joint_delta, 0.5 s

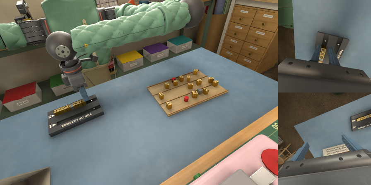R joints 114 67 -84 111 -71 112 -131, 632 -410 273, 0 0 -100, 0 100 0, 110. L joints 101 27 -91 115 100 -89 5, 626 -44 61, 0 0 -100, 99 13 0, 26. Torso joints 456. Camera 1119 37 442, -72 22 -66, 36 93 -8

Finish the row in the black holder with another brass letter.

R501500500499501501499500 L513628494550508487512500 T498
